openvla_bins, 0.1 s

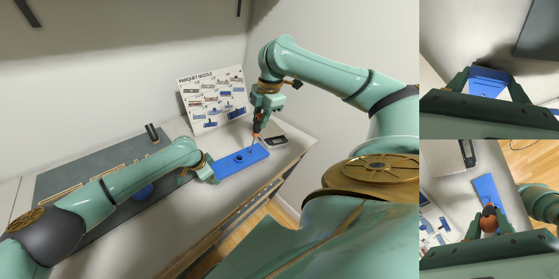R 179 -64 502, 3 71 70, 32 66 -68, 31. L 7 137 567, 39 50 77, -47 -61 63, 79. Base. Head -37 44. Camera 521, 0 -72 -70

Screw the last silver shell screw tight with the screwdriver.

128 128 128 126 98 98 51 128 128 128 128 128 128 161 128 128 128 128 128
